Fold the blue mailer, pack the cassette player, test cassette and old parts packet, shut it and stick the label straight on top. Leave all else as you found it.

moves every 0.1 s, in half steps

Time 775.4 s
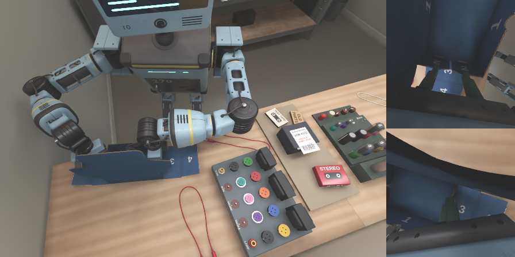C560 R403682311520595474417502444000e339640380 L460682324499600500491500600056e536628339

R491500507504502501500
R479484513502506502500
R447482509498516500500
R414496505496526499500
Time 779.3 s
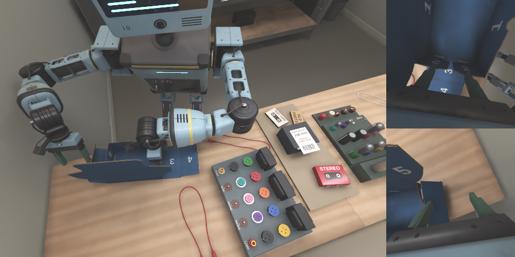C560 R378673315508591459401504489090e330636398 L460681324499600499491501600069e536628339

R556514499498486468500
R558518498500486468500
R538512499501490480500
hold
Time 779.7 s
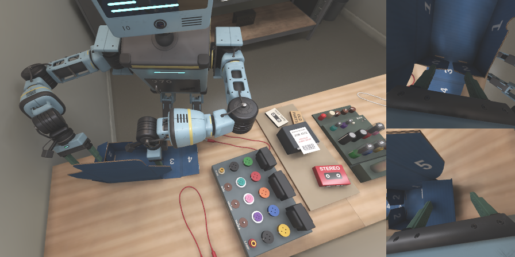C560 R389676314531586460405525481090e330638399 L460681324500600499491501600069e536628339

hold
hold
R520514499502492488500
R540526501505484473490
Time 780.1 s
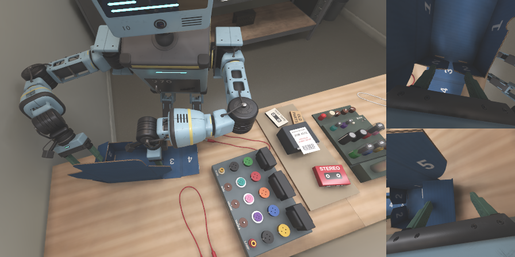C560 R390676314532586460406526480090e330639399 L460681324499600499491501600069e536628339

R542528501504484469500
R538522501502486471477
R537514503501490480500
R533508504501494490480 L498518502502500498488
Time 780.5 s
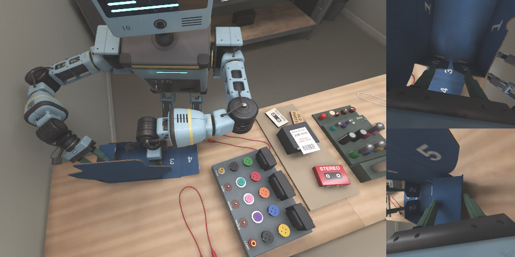C560 R400681315555577467417547470060e330643398 L460681324500600499491501600069e536628339

R527506505 L499520504
R519508506 L500522502
R511518505500506514500e503492492
R502530504500512528495 L500516502500500500500
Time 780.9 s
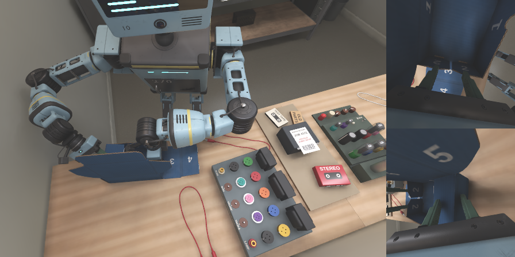C560 R404683316553578467416545471046e331643397 L460682324500600500491500600056e535628339

R498532502496516533500
R496532502496516533495
R494530501496516535500
R494530501496518535496
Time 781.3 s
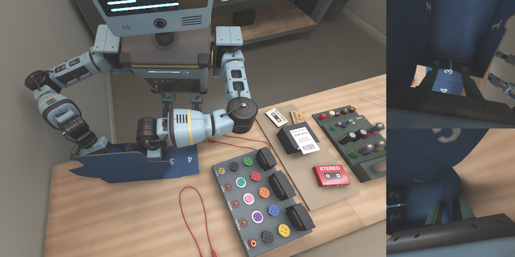C560 R404689317528587460405522480036e333643392 L460682324500600499491501600056e536628339

R494526499495516527500
R494524497495510521500
R492524497494508519500
R490524497496508517500
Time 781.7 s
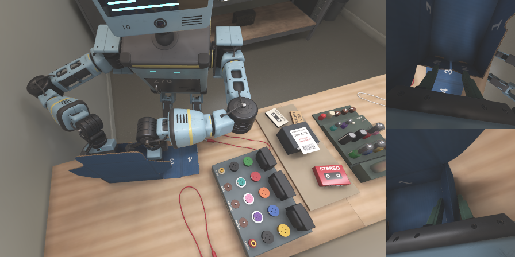C560 R403694317509589455401505489033e336645387 L460682324500600499491501600056e536628339

R492518499497506510500
hold
hold
R496506499502500502467
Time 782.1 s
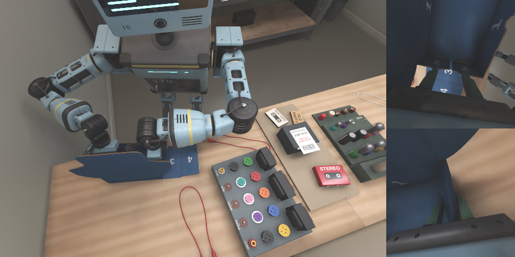C560 R403695317505588453400501491033e337646386 L460682324500600499491501600056e536628339

hold
R494504497
hold
hold
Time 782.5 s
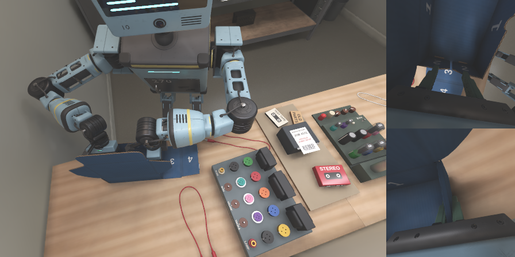C560 R401696317504589454400500492009e337646386 L460682324500600499491501600056e536628339

R504504499
R502504500
R500504498
R498504498
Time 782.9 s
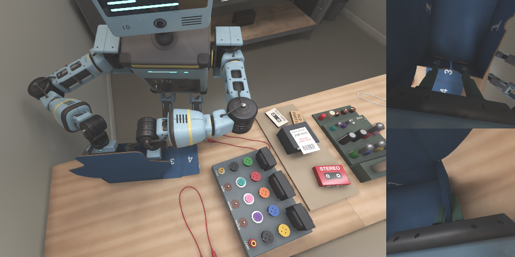C560 R401696317504589454400500492008e337646386 L460682324500600499491501600056e536628339

hold
hold
hold
R500510498500498500508
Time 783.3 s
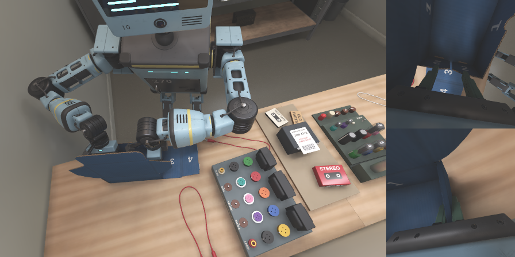C560 R401696317504589454400500492008e337646386 L460682324500600499491501600056e536628339

R500516498
R500524498
R500530498
R500536498
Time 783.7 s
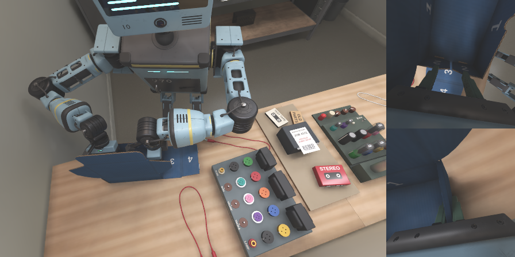C560 R401696317504588453400500492009e337646386 L460682324500600499491501600056e536628339

R500538500500498500508
R500540500
R500538500500498500523e502508500
R498538498499500504500e503506496
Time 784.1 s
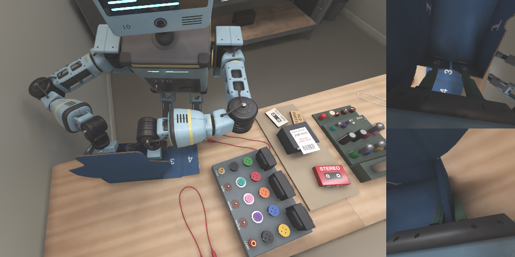C560 R401697317503589454400500492016e337646386 L460682324500600499491501600056e536628339

R492536497495504511500
R485536494494510519500
R483538494493514523500
R489538493492510517500
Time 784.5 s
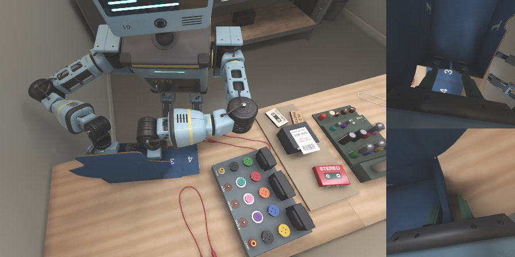C560 R399697317492589455401490496034e339646382 L460682324500600499491501600056e536628339

hold
hold
R497528494494502499467
R503516496495498491500
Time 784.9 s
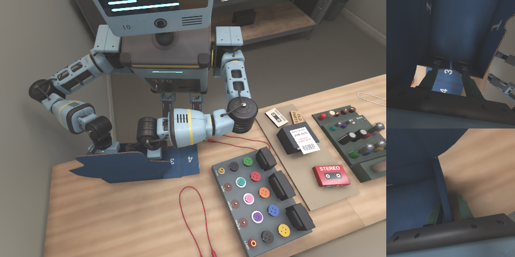C560 R400697317494589455401491496029e339646383 L460682324500600499491501600056e536628339

R507504495494494489500
R505494495494494489500
R505492495493496495500
R503492496
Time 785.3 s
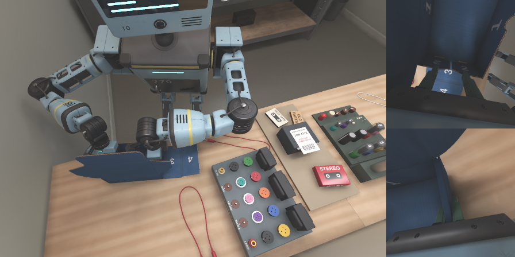C560 R401697317503590456400500493009e337646385 L460682324500600499491501600056e536628339

hold
hold
hold
R501502496494498497508
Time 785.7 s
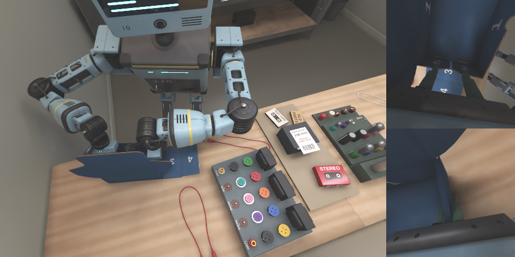C560 R401697317503590456400499493009e337646385 L460682324500600499491501600056e536628339

R501510496
R502514498494498499500
R502518498
R502524498
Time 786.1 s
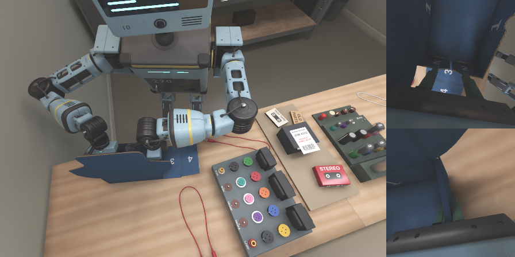C560 R401697317503590456400500492009e337646385 L460682324500600499491501600056e536628339

R500530498
R500534498
R500536498
R500538498
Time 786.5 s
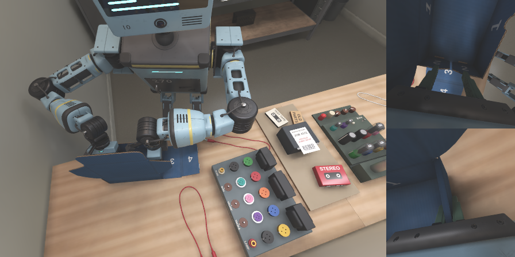C560 R401697317503589455400500492010e337646386 L460682324500600499491501600056e536628339

hold
hold
R498538498497502504523
R494538499495504511500
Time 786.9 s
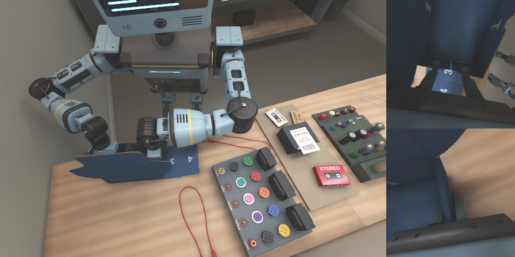C560 R401698317502589455400499492019e337647385 L460682324500600499491501600056e536628339

R488538498494508519500
R483540496493512523500
R489540495492512515500
R496540497493508507500
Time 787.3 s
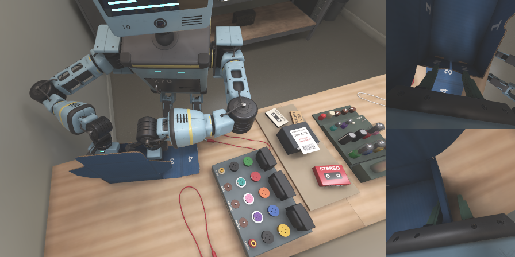C560 R399698317490589455401487497033e339647382 L460682324500600499491501600056e536628339

hold
hold
R506532497494500497468 L505496507500496500460
R512524496494494489500 L512480513498488502460
R510516499494494485500e488498520 L522480511495478505460
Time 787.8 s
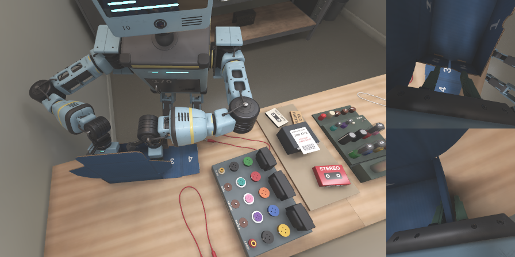C560 R400698317495590456400492494019e338647383 L461681326500600499488501599048e538627339

R504512498494496489500 L529492506493470505460
R502510498494498497500 L533500504493466507500
L535504506493464507500
R500510498494500501500 L535504508493464507500
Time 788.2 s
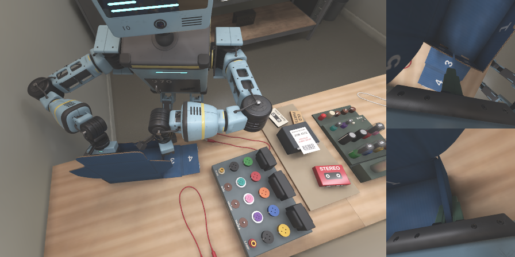C560 R402697317504590456400500491009e337646385 L468679327496600493465505594000e548626340

L535504506493464507500e546492510
L535504506493466507500
L535504506493466505500
L535504504493464505500
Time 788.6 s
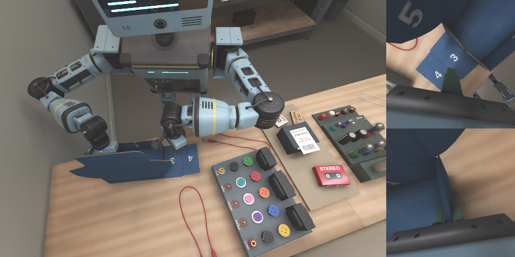C560 R402697317504589456400500491009e337646385 L477679329493598484439509578000e557625342

L537504503493464507500
L537506503493466507500
L536508499493466507500
L534510496493464507500
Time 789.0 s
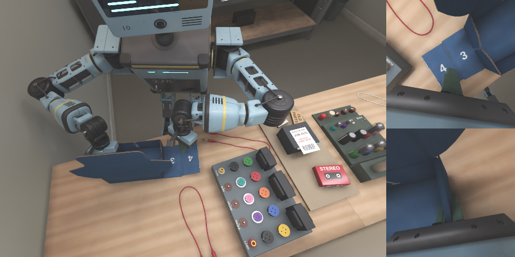C560 R402697317504589456400500491009e337646385 L485680330493597476419509558000e565626345

L533512494493464505500
L535514491493466505500
L535514491493466507500
L535514491493466507500e530506514
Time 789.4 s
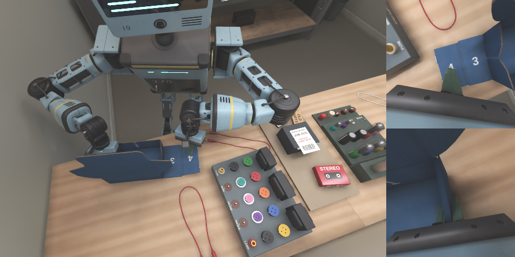C560 R402697317504590456400500491009e337646385 L493683328496595469406507534000e572629348

L535512489491464507500e522504513
L535512489491464507500e522508513
L537514491493466505500
L535514491493466505500
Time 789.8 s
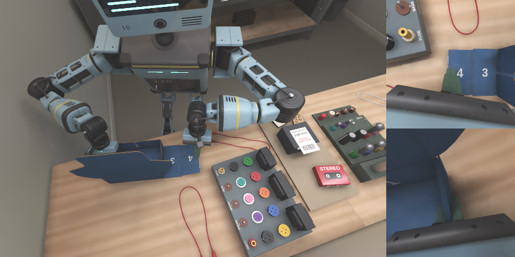C560 R402697317504590456400500491009e337645385 L501686326500593463400503507000e577630351

L533512490493468507500
L519508493497480504500
hold
hold
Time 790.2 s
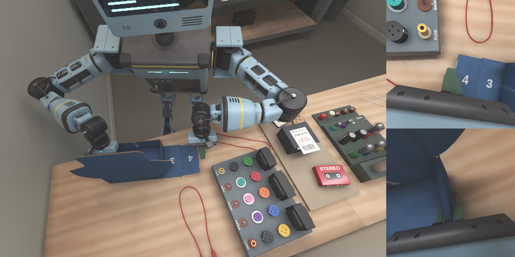C560 R402697317504590456400500491009e337645385 L505687325503592460400500491000e580632353

L500500500
hold
L500518502
L501548506498500500500
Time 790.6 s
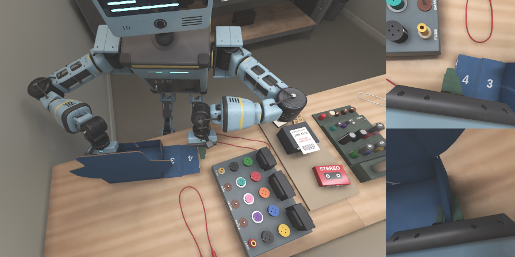C560 R402697317504590456400500491009e337645385 L505687325503591460400500491000e580633353

L501560506e500528500
L498550502
L492530499
L482510498
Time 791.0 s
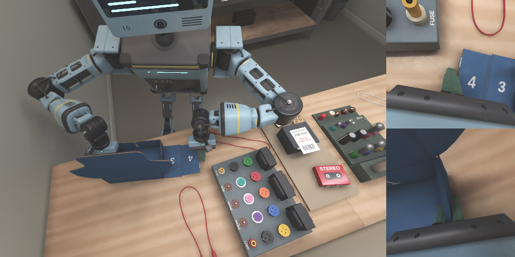C560 R402697317504590456400500491009e337646385 L505699326504591459400500491000e579638352

L478492499
L482476498
L479462497
L475454497
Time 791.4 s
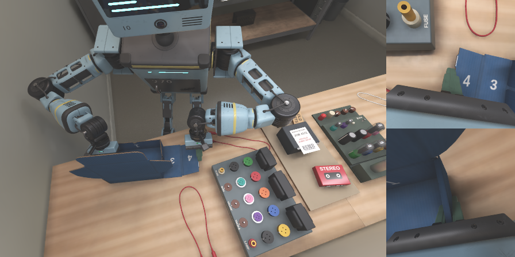C560 R402697317504590456400500491009e337646385 L501694326504591459400500491000e575637350

L469448498500502500515e474466485
L465440496
L461436495500500500540
L459440495
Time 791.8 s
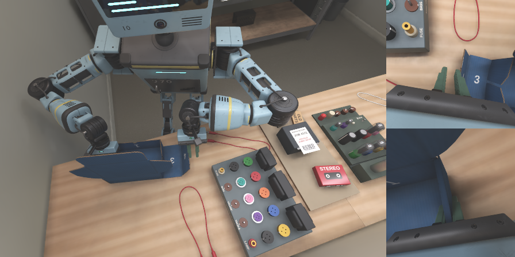C560 R402697317504590456400500491009e337646385 L494681325504591459400500491026e569629347

L455448496500500500539
L451458494
L449476493497504508536
L448494489493512521500e492508497
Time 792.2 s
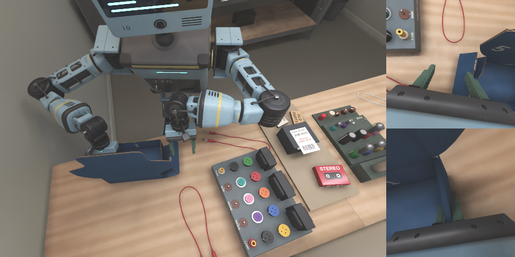C560 R402697317504590456400500491009e337646385 L486673324503591459400500491072e560625343

L446508487492516529500e508522501
L442516487494516533500e512530502
L451514492497512527500e506530501
L475508497500506512500
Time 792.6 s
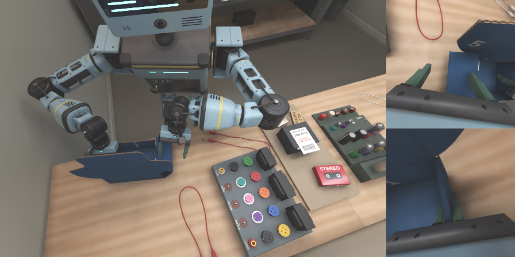C560 R402697317504589456400500491009e337646385 L474674322480587455402478502090e561630344

L494504499
hold
hold
hold
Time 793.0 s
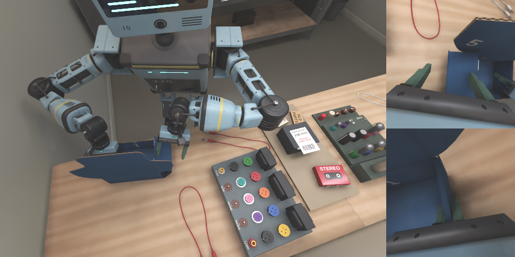C560 R402697317504590456400500491009e337646385 L472675322476586455403475504090e562631344

L479514495500506514500
L459524491497514527490
L457524492498516531500
L461520495498514529479
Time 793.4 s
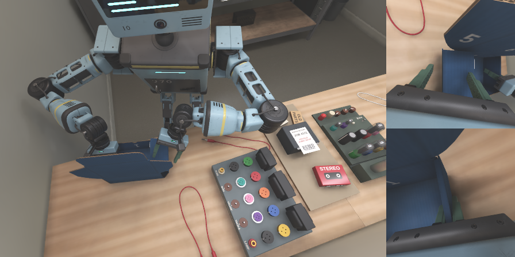C560 R402697317504590456400500491009e337646385 L464679320457579457410458513073e564639345

L464514499499510520500
L466510498499506510480
L470508500501504504500e485506494
L478508503500500500500e481498492
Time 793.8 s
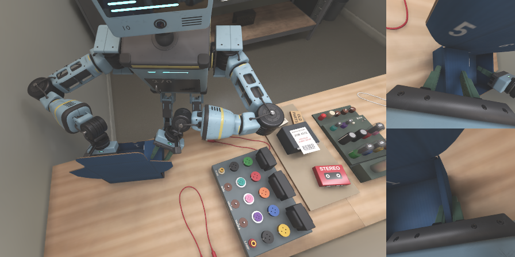C560 R402697317504590456400500491009e337646385 L458680320449575458414451516046e563643345

L488518504502494488500
L496530502503488473495
L500530502504484465500
L500532502504484465495
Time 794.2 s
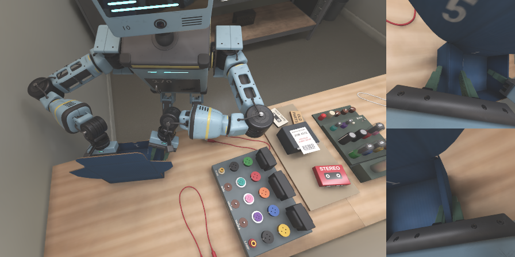C560 R402697317504590456400500491009e337646385 L457686321469584456405469507037e553641341

L504530501504484465500
L504532503504484465496
L504528501500486472500e443488493
L504524501497490478500
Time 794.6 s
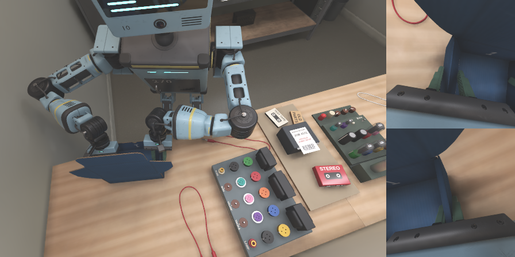C560 R402697317504590456400500491009e337646385 L458691321493589455401490496033e539638339

L506522499498492482500
L508524499498492482500
L506518499498494488500
hold
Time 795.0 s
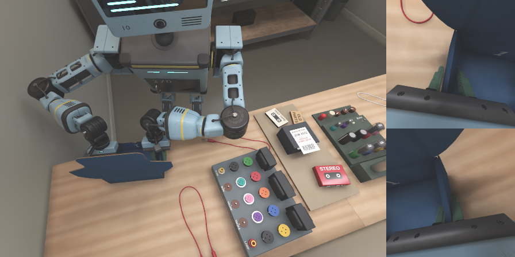C560 R402697317504590456400500491009e337645385 L458695322504588453400500491033e532638339

hold
L504502498502500498467
L504502498
L504502498500500500500
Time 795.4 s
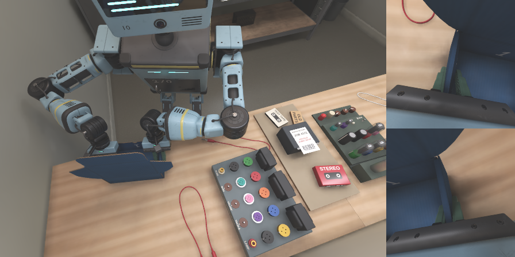C560 R402697317503590456400500492009e337646385 L459695321505588453400501491015e532638339

hold
hold
hold
hold
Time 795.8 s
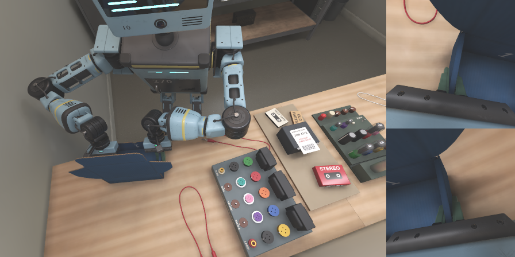C560 R401697317503590456400500492009e337645385 L460695321505588453400500491008e533638339

L492502501
L494502501
L496502501
L498502502
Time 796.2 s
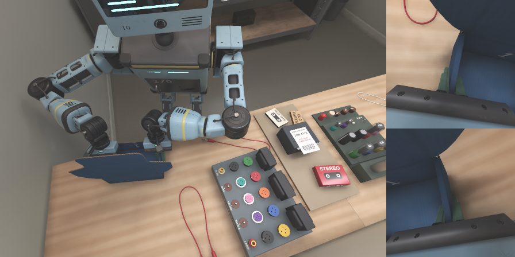C560 R401697317503590456400500492009e337645385 L460695321505588453400500491008e533638339

hold
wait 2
L498508500500502500508
L498514500
L498522500
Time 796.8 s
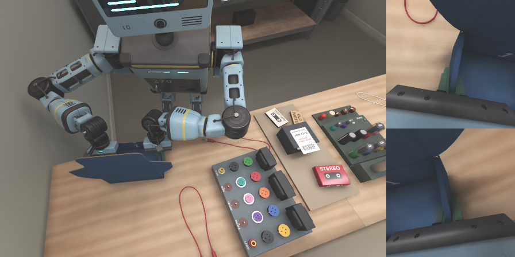C560 R402697317504590456400500492009e337645385 L460695322505588454400500490008e533639339

L498528500
L500534500
L500540500
L500542500
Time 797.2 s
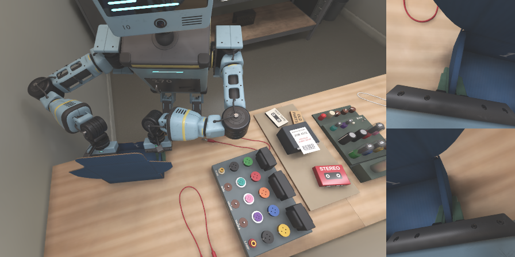C560 R402697317504590456400500492009e337645385 L460696322505589454401500490009e533640339

L500538500
L500536498498504500508
L500536498
hold
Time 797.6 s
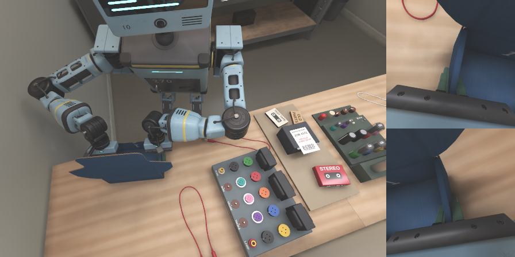C560 R402697317503590456400500492009e337646385 L460697322504590456401500490010e533641339

hold
hold
L503534496493500495522
L508536497494498489500
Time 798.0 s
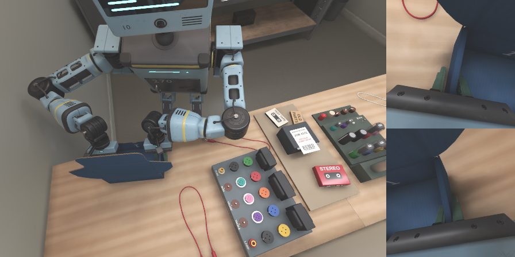C560 R402697317503590456400500492009e337646385 L460697322506590457401502490031e533641339

L514536496493492479500e466502500
L518538496493488475500
L512538496491490481500
hold
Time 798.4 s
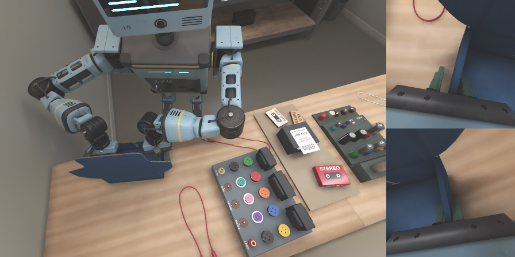C560 R402697317503590456400500492009e337646385 L463698323517590459402513486032e529639339

L503538494
hold
L501534494489498495500
L493514493489504507500
L483490494488510518500
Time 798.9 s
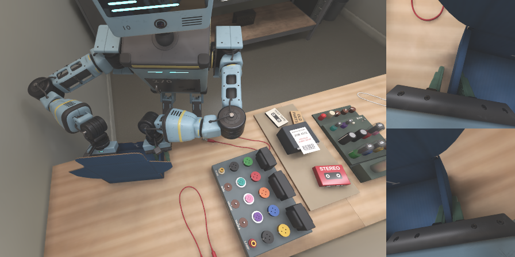C560 R401697317503590456400500492009e337646385 L462697323513590459401508487032e530639339

L488454500487508512500
L495418509e502452500
R499508496 L498406512e498442500
R503506496 L498406512e496448501
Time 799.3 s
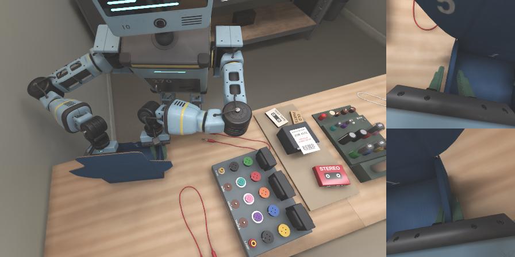C560 R402697317504589455400500491009e337645386 L460682324506588454400502490032e532631339

R519504488496498499500 L501406508e501434504
R538504481496496499500 L510408503500498500540e507420509
R546504478496494501500 L534432502502490502540e530430510
R548506478496494501500 L563464504504484501540e552448513
